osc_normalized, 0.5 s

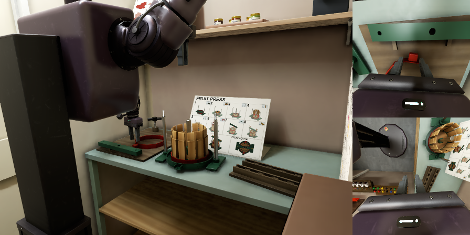R 334 -141 480, 0 0 -100, 99 12 0, 20. L 553 333 73, -1 0 -100, 17 99 0, 43. Base. Camera -394 -600 495, 80 55 -23, 55 -83 -5

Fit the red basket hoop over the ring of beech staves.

[0.000, 0.000, 0.000, 0.000, 0.000, 0.000, 0.64, 0.030, 0.032, -0.065, -0.004, -0.001, -0.101, 0.22, 0.000, 0.000, 0.000]
